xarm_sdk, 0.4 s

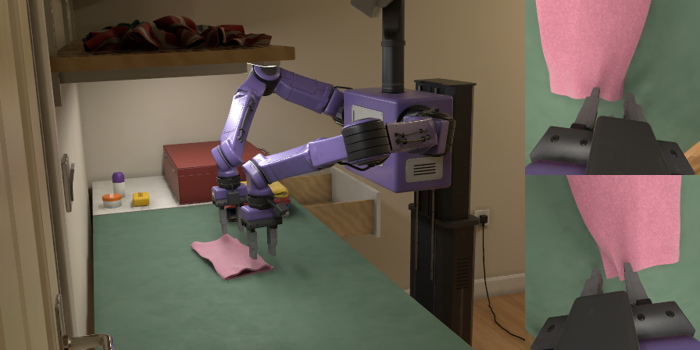R 501 -101 830, -2 0 -100, 100 0 -2, 37. L 477 120 827, 0 0 -100, -99 -12 0, 42. Base. Camera 920 1683 1398, -27 -94 -22, -96 28 -4
right.set_servo_cartesian([501.5, -101.5, 830.2, -178.8, -0.2, 90.3])
right.set_gripper_position(337)
left.set_servo_cartesian([477.4, 119.7, 826.7, -180.0, -0.2, -82.9])
left.set_gripper_position(376)
base.move(0.0, 0.0, 0.0)

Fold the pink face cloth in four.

right.set_servo_cartesian([498.5, -87.4, 833.7, -175.8, -1.1, 75.1])
right.set_gripper_position(264)
left.set_servo_cartesian([479.9, 119.4, 822.4, -180.0, -0.1, -82.9])
